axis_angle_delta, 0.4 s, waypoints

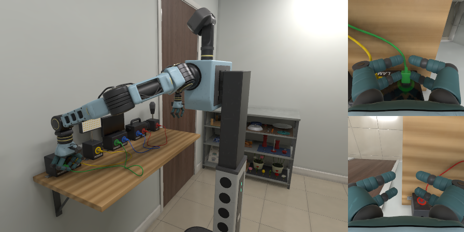R 398 -334 102, 0 -1 -100, -8 100 -1, 33, tips 19 -25 109, 19 25 110, -19 25 110, -19 -25 109. L 474 516 31, 0 0 -100, -2 100 0, 7, tips 19 12 109, 19 -12 109, -19 -14 110, -19 14 110. Base. Camera -345 1007 472, 49 -84 -22, -87 -50 0

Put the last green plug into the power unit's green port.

right position: 0.1 0.0 0.0; rotation: 0.38 0.92 -0.10 0.1; thumb: 0.0 0.0 0.0; index: 0.0 0.0 0.0; middle: 0.0 0.0 0.0; ring: 0.0 0.0 0.0
left position: 0.7 -0.1 0.0; rotation: -0.22 0.91 -0.36 0.1; gripper: 0.7; thumb: 0.0 0.0 0.0; index: 0.0 -0.1 0.0; middle: 0.0 2.3 -2.4; ring: 0.0 -2.4 -2.4
base: 0.0 0.0 0.0
